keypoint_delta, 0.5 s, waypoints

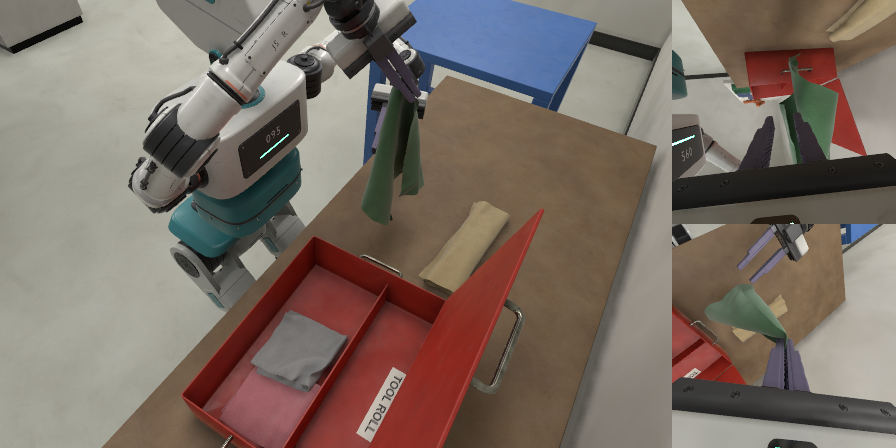R 133 458 692, 56 81 16, 76 -58 27, 2. L 115 684 807, -29 27 -92, 95 0 -30, 32. Base. Camera 904, 0 76 65, 100 -1 0

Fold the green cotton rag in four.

R500500500496502499503497502 L490510468496499502507499498 B500500500
